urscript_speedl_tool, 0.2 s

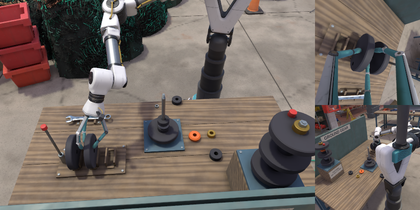R -304 837 564, -28 86 -42, -96 -28 8, 46, tips 0 -29 200, 25 15 199, -26 15 199. Base. Camera 971, -1 73 68, 100 1 0

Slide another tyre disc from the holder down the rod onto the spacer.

speedl(in_tool([0.000, 0.000, 0.000, 0.00, 0.00, 0.00]), a=5)
rq_move(194)
set_thumb([0.000, -0.019, 0.000])
set_index([-0.016, -0.013, 0.000])
set_middle([0.017, -0.009, 0.000])
set_base([0.000, 0.000, 0.00])
